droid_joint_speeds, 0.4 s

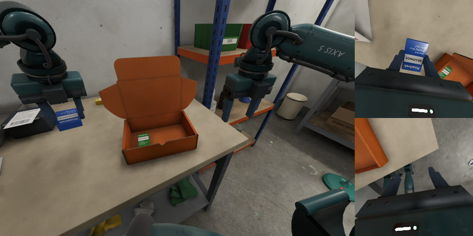R joints 119 63 -93 116 -68 105 -125, 369 -269 996, 0 -1 -100, 0 -100 1, 74. L joints 134 37 -118 101 -69 91 -101, 460 210 1008, 14 20 -97, 42 -90 -13, 50. Torso joints 271. Base. Camera 114 -20 1213, 78 -19 -60, -24 -97 0

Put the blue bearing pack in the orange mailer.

[0.00, 0.00, 0.00, 0.00, 0.00, 0.00, 0.00, 0.33, 0.10, -0.04, 0.13, 0.27, 0.10, -0.06, 0.18, 0.58, 0.001, 0.000, 0.000, 0.000]
